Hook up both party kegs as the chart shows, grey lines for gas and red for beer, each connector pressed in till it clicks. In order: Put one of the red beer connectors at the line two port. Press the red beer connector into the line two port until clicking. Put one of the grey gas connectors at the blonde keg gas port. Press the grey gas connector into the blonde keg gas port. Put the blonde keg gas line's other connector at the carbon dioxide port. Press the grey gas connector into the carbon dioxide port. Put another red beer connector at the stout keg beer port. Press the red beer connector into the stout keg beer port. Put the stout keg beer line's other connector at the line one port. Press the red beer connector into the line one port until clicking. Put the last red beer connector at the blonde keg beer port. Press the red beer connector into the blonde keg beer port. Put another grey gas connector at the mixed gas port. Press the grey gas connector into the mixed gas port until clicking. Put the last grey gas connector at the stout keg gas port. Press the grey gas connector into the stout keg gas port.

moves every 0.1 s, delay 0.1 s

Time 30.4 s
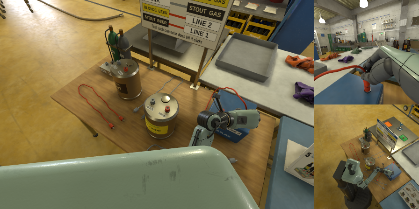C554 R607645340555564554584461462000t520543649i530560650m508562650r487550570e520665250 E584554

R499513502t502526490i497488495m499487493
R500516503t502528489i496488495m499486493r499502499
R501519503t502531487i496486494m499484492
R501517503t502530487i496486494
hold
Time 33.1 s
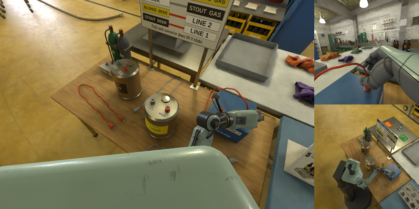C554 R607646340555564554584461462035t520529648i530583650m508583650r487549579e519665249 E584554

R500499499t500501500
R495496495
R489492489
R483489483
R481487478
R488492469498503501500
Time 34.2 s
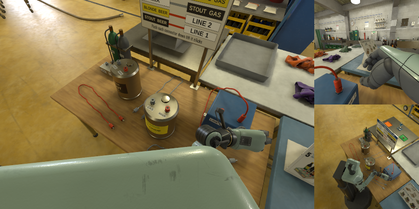C554 R604646312558569543580463453033t520530648i530582650m508583650r487549579e513667235 E584554

R514513467501508501500
R511511472500507500500
R508508479500505500500
R505506486500504500500
R503503493
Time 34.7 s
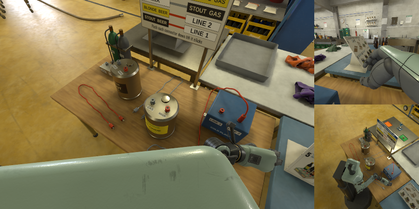C554 R610651297561570537575465443033t520530648i530582650m508583650r487549579e509667228 E584554

hold
hold
hold
B499500499
B495500497
B490500494
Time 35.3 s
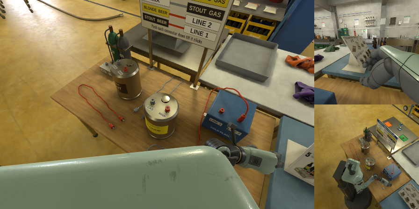C554 R611652295562570536574465442033t520530648i530582650m508583650r487549579e508667227 E584554

B485500491
B479500488
B474500484
B470501481
B465501479
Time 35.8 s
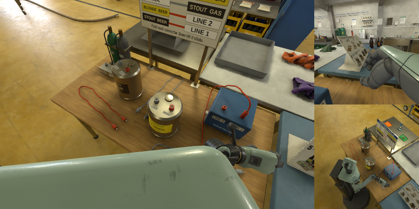C554 R611652295562570536574465442033t520530648i530582650m508583650r487549579e510667228 E584554

R500500499 B461501478
R499499499 B457501476
B453501473
B449501470
B446502468
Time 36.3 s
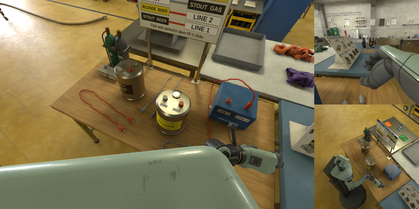C554 R611652295562570536574465442033t520530648i530582650m508583650r487549579e508667227 E584554

B443502466
B441502466
B439502465
R500500500 B438502464
B436502463
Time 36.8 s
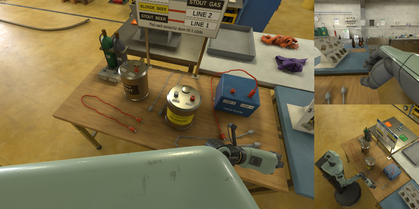C554 R611652295562570536574465442033t520530648i530582650m508583650r487549579e512667228 E584554

B435502462
B435503462
B436503462
B436502464
B436502465
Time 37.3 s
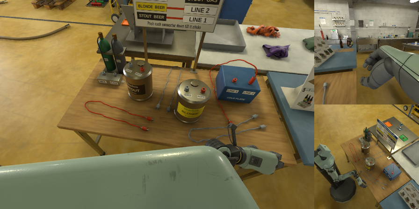C554 R611652295562570536574465442033t520530648i530582650m508583650r487549579e512667228 E584554

B438502463
B440502464
B442502466
B444502468
B447502470
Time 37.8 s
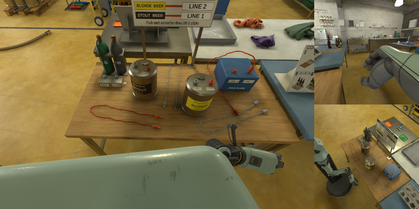C554 R611652295562570536574465442033t520530648i530582650m508583650r487549579e512667228 E584554

B451502472
B455502474
B458502477
B462501480
B467501483
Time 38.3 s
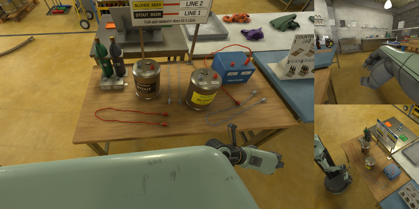C554 R611652295562570536573465442033t520530648i530582650m508583650r487549579e511667227 E584554

R500500501 B472501484
B476501486
B481501490
B487501493
B492501495
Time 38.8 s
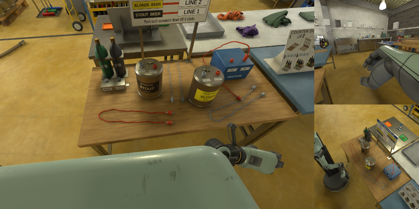C554 R611652295562570536573465442033t520530648i530582650m508583650r487549579e510667227 E584554

hold
B500501500
B501501505
B500501509
B500501514
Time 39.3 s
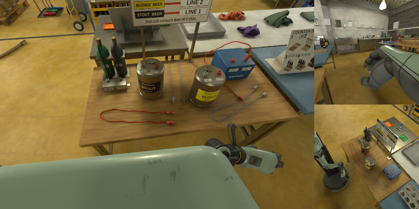C554 R611652295562570536574465442033t520530648i530582650m508583650r487549579e508667227 E584554

B500501520
R500500501 B500501525
B500501529
B500501533
B500501537
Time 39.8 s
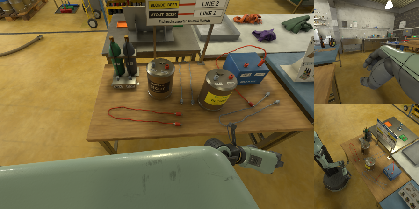C554 R611652295562570536573465442033t520530648i530582650m508583650r487549579e508667227 E584554

B499501541
B499501544
R499500500 B500501548
B500501552
B499501554
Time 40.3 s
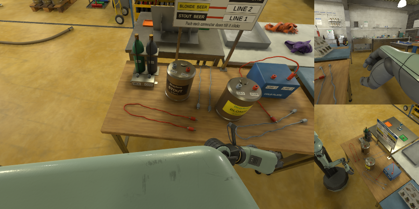C554 R611652295562570536573465442033t520530648i530582650m508583650r487549579e509667227 E584554

B499501557
B500501560
B500501562
B499501563
B499501565
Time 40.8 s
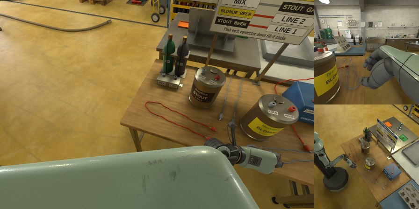C554 R611652295562570536573465442033t520530648i530582650m508583650r487549579e508667227 E584554

B499501568
R500500501 B499501569
B499501569
B499501569
B499501570
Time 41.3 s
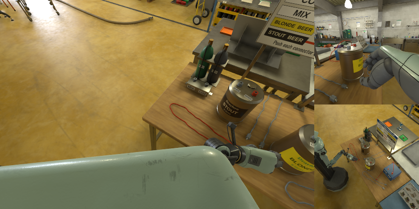C554 R611652296562570536573465442033t520530648i530582650m508583650r487549579e509667227 E584554

B499501570
B499501570
B499501568
B499501568
B499501566
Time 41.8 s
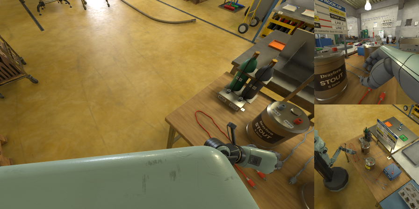C554 R611652296562570536573465442033t520530648i530582650m508583650r487549579e509667227 E584554

B499501565
B499502563
B498502561
B498502558
B499502556
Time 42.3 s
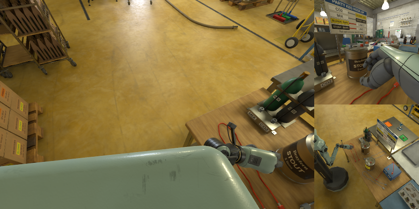C554 R611652296562570536573465442033t520530648i530582650m508583650r487549579e509667227 E584554

B499502553
B498502549
R500500499 B498502546
B498502544
B499502540
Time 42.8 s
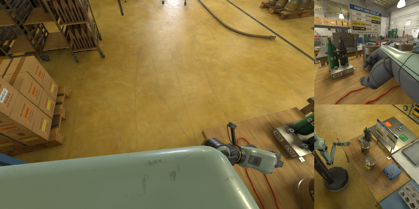C554 R611652295562570536573465442033t520530648i530582650m508583650r487549579e509667227 E584554

B499502536
B499502530
B499502527
B499502523
B499502518
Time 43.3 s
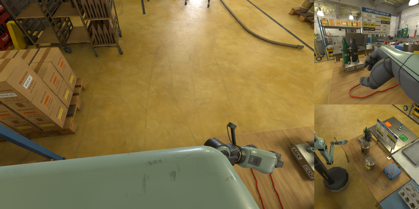C554 R611652295562570536573465442033t520530648i530582650m508583650r487549579e509667227 E584554

R501500499 B499502514
B500502510
hold
hold
hold
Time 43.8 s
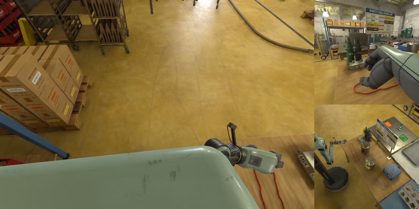C554 R611652295562570536573465442033t520530648i530582650m508583650r487549579e509667227 E584554

hold
hold
B500500500
E494500
E477500
E452500
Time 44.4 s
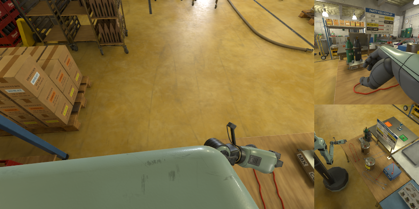C554 R610652297561570537574465443033t520530648i530582650m508583650r487549579e509667227 E583554

E424500
E397500
E374500
E355500
E342500
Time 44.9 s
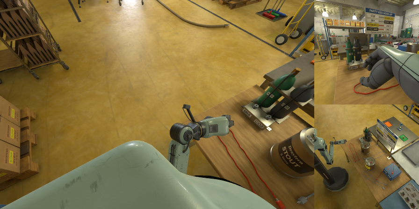C554 R565652342536570562593465485033t520530648i530582650m508583650r487549579e509667232 E555554

E334500
E332500
E336500
E347500
E363500
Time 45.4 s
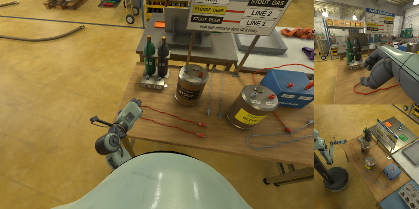C554 R463652354480570569574465557033t520530648i530582650m508583650r487549579e504667239 E508554

E385500
E410500
E439500
hold
hold
